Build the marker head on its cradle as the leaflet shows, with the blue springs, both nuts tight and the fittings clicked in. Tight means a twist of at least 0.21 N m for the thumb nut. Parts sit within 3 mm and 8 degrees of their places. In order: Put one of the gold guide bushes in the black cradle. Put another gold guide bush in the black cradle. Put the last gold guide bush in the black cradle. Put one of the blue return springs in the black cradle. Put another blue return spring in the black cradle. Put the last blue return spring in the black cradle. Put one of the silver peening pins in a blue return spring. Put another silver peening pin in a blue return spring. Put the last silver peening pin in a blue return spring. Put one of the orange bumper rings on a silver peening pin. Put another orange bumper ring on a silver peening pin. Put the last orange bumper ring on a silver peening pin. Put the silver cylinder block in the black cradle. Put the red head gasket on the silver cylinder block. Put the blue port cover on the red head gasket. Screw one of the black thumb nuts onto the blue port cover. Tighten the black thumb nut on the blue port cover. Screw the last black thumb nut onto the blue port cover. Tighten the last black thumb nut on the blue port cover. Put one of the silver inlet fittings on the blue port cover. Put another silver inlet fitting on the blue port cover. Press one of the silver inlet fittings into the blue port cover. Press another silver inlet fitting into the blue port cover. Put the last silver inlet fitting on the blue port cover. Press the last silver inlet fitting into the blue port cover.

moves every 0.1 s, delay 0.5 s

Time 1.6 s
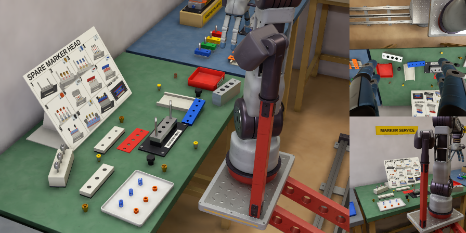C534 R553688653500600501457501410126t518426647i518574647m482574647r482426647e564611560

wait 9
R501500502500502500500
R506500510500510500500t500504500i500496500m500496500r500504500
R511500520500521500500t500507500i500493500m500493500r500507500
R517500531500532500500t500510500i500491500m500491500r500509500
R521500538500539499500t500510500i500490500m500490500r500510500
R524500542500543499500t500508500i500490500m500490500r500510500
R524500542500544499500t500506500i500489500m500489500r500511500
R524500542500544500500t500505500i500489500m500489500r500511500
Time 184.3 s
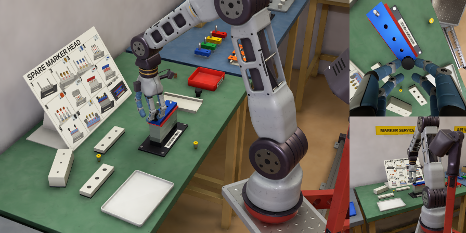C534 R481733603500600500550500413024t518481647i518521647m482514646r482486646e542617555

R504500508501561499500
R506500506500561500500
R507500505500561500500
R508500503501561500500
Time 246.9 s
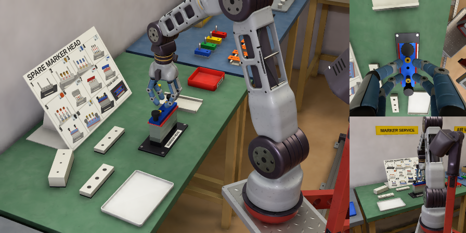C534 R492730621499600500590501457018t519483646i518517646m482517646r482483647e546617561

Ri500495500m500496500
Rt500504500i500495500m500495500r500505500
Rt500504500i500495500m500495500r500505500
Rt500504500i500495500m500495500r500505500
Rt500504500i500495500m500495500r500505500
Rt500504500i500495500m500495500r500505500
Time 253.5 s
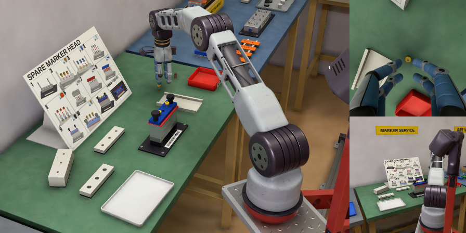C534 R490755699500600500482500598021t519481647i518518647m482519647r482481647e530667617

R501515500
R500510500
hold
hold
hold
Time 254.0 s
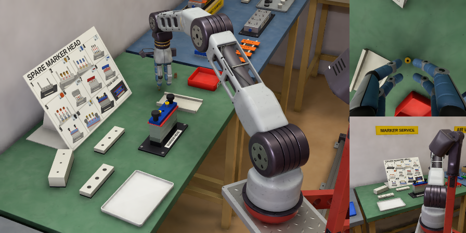C534 R490759700500600500482500598021t519481647i518518647m482519647r482481647e530669618

Rt500504500i500496500m500496500r500504500
Rt500505500i500495500m500495500r500505500
Rt500505500i500495500m500495500r500505500
Rt500505500i500495500m500495500r500505500
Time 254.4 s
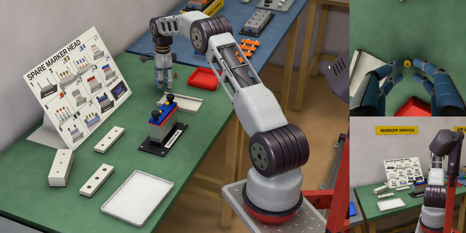C534 R490762700500600500481500598021t519481647i518518647m482519647r482481647e529670619

Rt500506500i500495500m500495500r500505500
Rt500500499i500499500m500495500r500505500
Rm500494500r500506500
Rm500494500r500506500
Rt500503499i500495498m500498499r500502499
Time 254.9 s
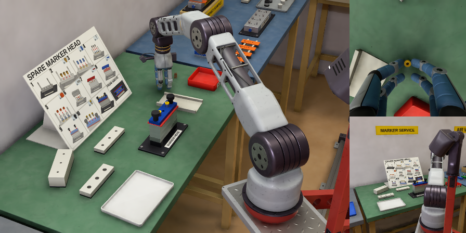C534 R490762700500600500481500598012t519486647i518514647m482513647r482487647e529670619

Rt500507498i500490496m500494496r500506496
Rt500511496i500485493m500489493r500511493
Rt500511495i500483493m500487493r500513493
R500495500
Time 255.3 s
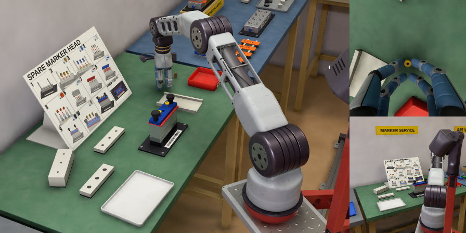C534 R490762700500600500481500598012t519486646i518514647m482507647r482493647e529670619

R500486500t500510496i500484494
R500477494500498500500
R500471483500494500500
R501468468500489500500
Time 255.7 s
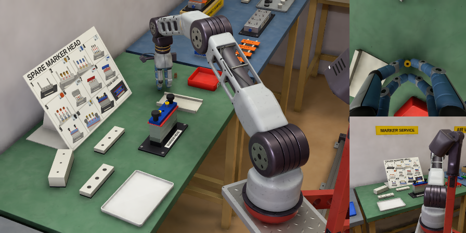C534 R490762700500600500481500598008t519488646i518512646m482506645r482494645e529670619

R502470453500484500500
R502472443500480500500
R502473440500479499500
R503473440499479499500
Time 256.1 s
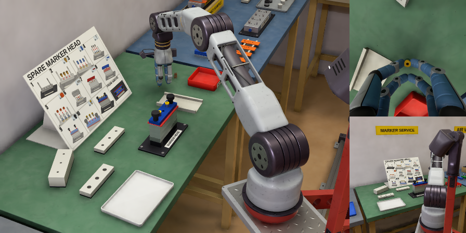C534 R490754697500600500478500598008t519487646i518512647m482506645r482494645e530664615

R503473440499479500500
R503473441499479500500
R502473441499479500500
R502474441499479500500
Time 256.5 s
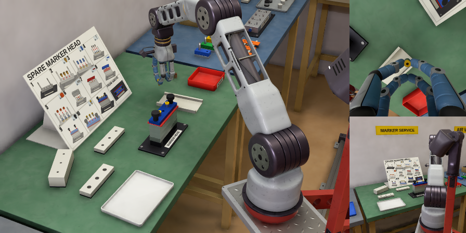C534 R491742675500600501453499589008t519487646i518512647m482506645r482494645e534642599

R502473440499479499500
R502482443499480499500
R502497450499482500500
R502511464499487500500
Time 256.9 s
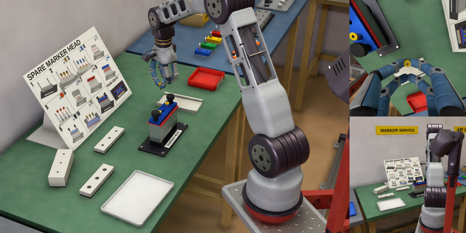C534 R492731651500600501429499571008t519487646i518512647m482506645r482494645e539627579

R501518483
R500518496
R499512500499500500500
R500505500
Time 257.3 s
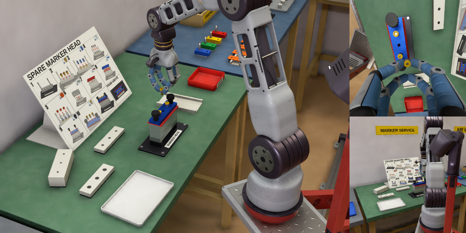C534 R492724627500600501412499548008t519487646i518512647m482506645r482494645e546617562

R500502500
hold
hold
hold
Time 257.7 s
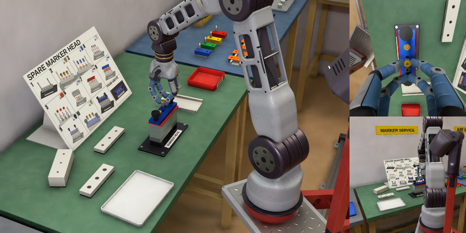C534 R493731623500600501410500543008t519487646i518512647m482506645r482494645e545618562

Rt500511496m500503500r500497500
hold
Rm500503500r500497500
Rm500504500r500496500
hold
Rm500504501r500496501
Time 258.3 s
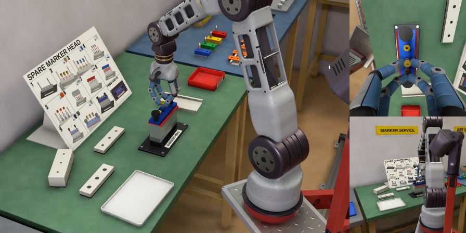C534 R493731623500600500410500543008t519487646i518512647m482506645r482494645e545618562

Rm500505501r500495501
hold
hold
hold
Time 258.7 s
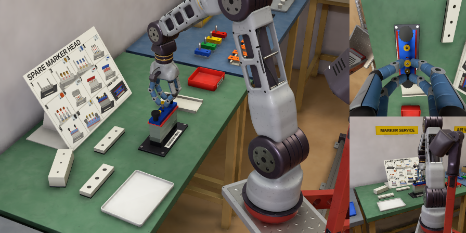C534 R493731623500600500410500543008t519488647i518512647m482511645r482490645e545618562

R501504501
R501508501
R501509500
R500506500
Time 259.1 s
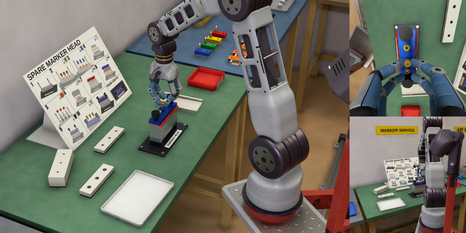C534 R493731623500600500410500543008t519488647i518512647m482515646r482485646e545618562

R500504500
R500504500
R500504500m500505501r500495501
R500503500
hold
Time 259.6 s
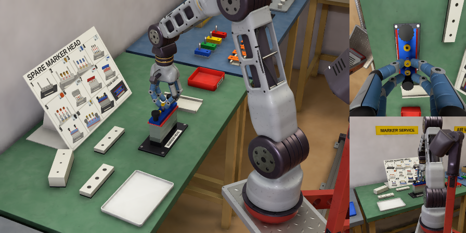C534 R493734623500600500410500543008t519488647i518512647m482515646r482485646e544618563

Rm500504500r500496500
Rm500504500r500496500
Rm500504500r500496500
Rt500508497i500488495
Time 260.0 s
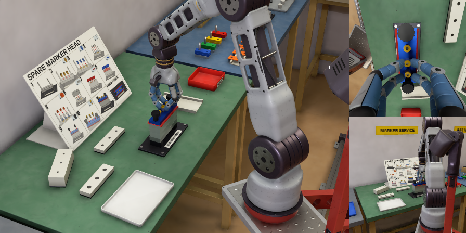C534 R493735623500600500410500543008t519488647i518512647m482518647r482483646e544619564

Rt500503499i500496499m500499500r500501500
Rt500499500i500501500m500498500r500502500
hold
R500501500t500499500m500501500r500499500
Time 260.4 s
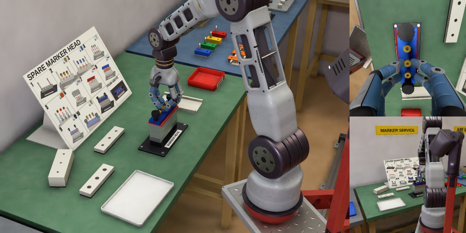C534 R493736623500600500410500543008t519488647i518512647m482522647r482478647e544619564

Ri500501500
Rt500497500i500503500m500503500r500497500
Rt500492499i500508499m500504500r500495500
Rm500503500r500497500
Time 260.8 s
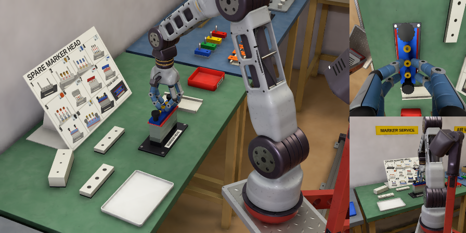C534 R493735623500600500410500543012t519486647i518514647m482522647r482478647e544619564

Rt500496500m500501500r500499500
R500499500i500502500m500498499r500502499
R500494499500497500500r500503499
R500488497500493500500m500497500r500503500
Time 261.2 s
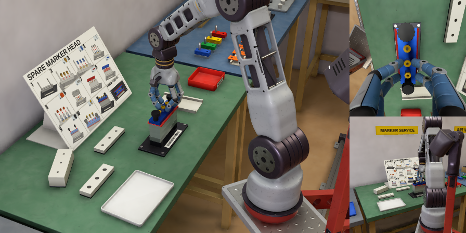C534 R493736623500600500410500543018t519482647i518517647m482525647r482475647e544619564

R500487494500482500500m500497500r500503500
R500490492499470500500
R500493491499462500500m500498500r500502500
R501494490499459500500
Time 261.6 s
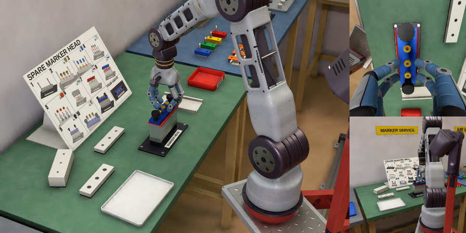C534 R493735623500600500409500542027t519478647i518522646m482525646r482475646e544618564

R501495489500459500500
R501496489500461500500
R500500492500471500500
R500504495499483500500
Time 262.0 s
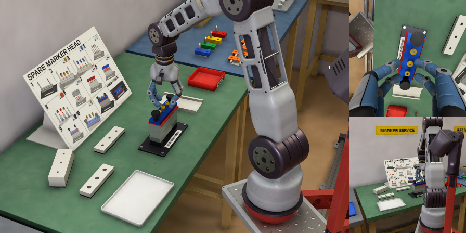C534 R493730620500600500400500505027t519478647i518522647m482522646r482478646e546617560

R500505497499492500500
R501503498500497500500
R500501499500499500500
R500500500
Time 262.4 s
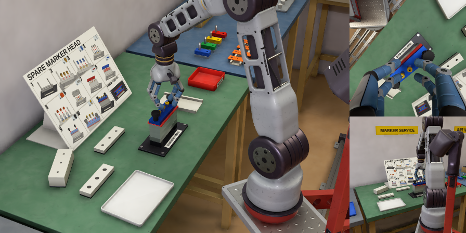C534 R493729616500600500411500454027t519478647i518522647m482522646r482478646e548616557

hold
hold
Rt500502500i500498500m500499500r500501500
Rt500506500i500495500m500495500r500505500
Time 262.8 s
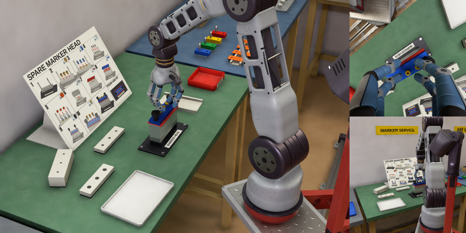C534 R493730615500600500415500448027t519478647i518522647m482522646r482478646e548616557

hold
Rt500506500i500495500m500495500r500505500
Rt500506500i500495500m500495500r500505500
Rt500506500i500495500m500495500r500505500
Rt500506500i500495500m500495500r500505500
Rt500506500i500495500m500495500r500505500
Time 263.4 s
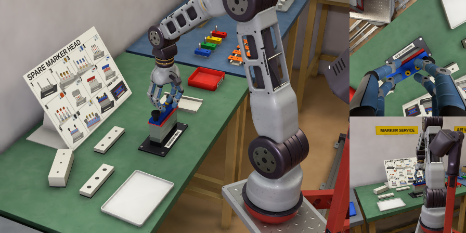C534 R493730615500600500415500448021t519482647i518519647m482519647r482481646e548616557

Rt500506500i500495500m500495500r500505500
Ri500495500m500495500r500505500
R500501500i500495500m500495500r500505500
R500504500t500503499i500496499m500497499r500503499
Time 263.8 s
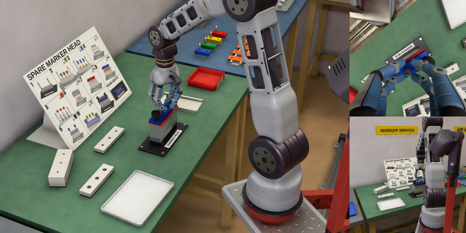C534 R493730615500600500415500448007t519490647i518513647m482513647r482487647e548616557

R500507500t500505498i500493497m500495498r500505498
R500509500t500504498i500494497
R501509500
R501511499t500504497i500494497m500495498
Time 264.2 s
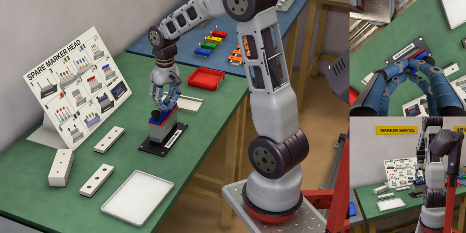C534 R493730615500600500415500448000t519495647i518509647m482508647r482492647e548616557

R501512499t500506498
hold
R501509499t500505498m500495499
R500501500
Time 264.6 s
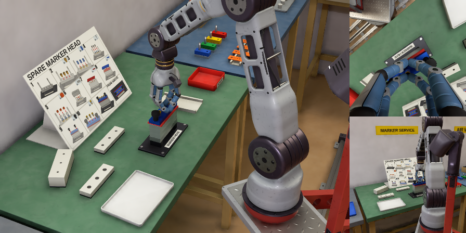C534 R493732615500600500415500448000t519495647i518508647m482506646r482494646e547616558

R500493500
R500492501t500502498i500494498r500504499
R500494501
Rm500496498
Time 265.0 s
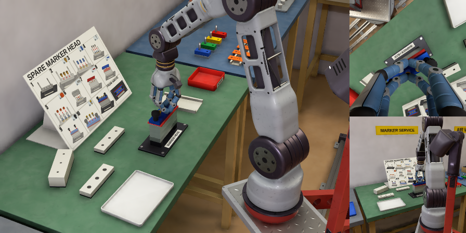C534 R493733615499600501415500448000t519496647i518508647m482507645r482494645e547616558

Ri500495498
R500498500i500496498r500504498
R500488500t500498499i500501499m500501499r500499499
R500476500t500488500i500510500m500510500r500490500
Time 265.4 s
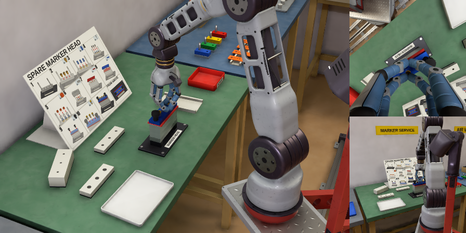C534 R493731615500600500415500448000t519495647i518508647m482506646r482494646e548616557

R500463499t500482501i500516501m500516501r500484501
R499456500t500485501i500515501m500515501r500485501
R500459500i500509500
R500469500
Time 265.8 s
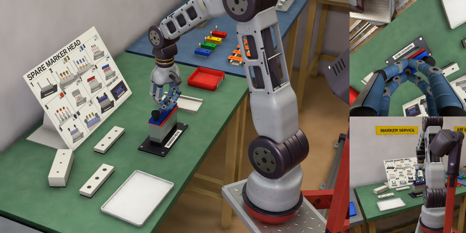C534 R493730615500600500415500448000t519495646i518508647m482506646r482494646e548616557

R500482500i500501500m500501500r500499500
hold
Rt500501500i500499500
hold
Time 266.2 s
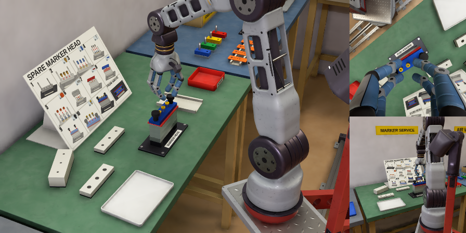C534 R493714615500600500415500448029t519477647i518522647m482521647r482479647e553613551

hold
hold
hold
hold
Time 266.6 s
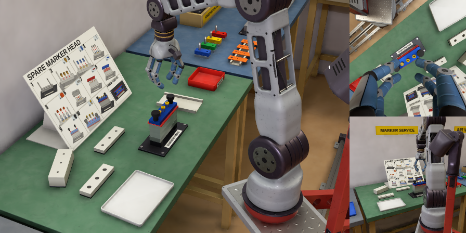C534 R493708615500600500415500448032t519476647i518524647m482523647r482477647e554613550

hold
hold
hold
hold
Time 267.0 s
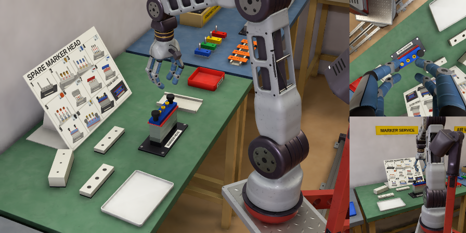C534 R493708615500600500415500448030t519477647i518523647m482523647r482477647e554613550

hold
hold
hold
hold
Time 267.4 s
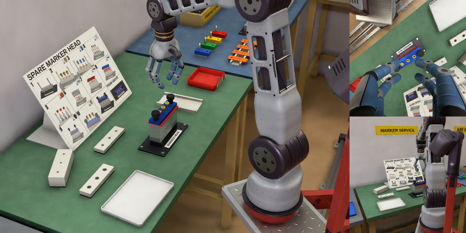C534 R493708615500600500415500448030t519477647i518523647m482523647r482477647e554613550

done
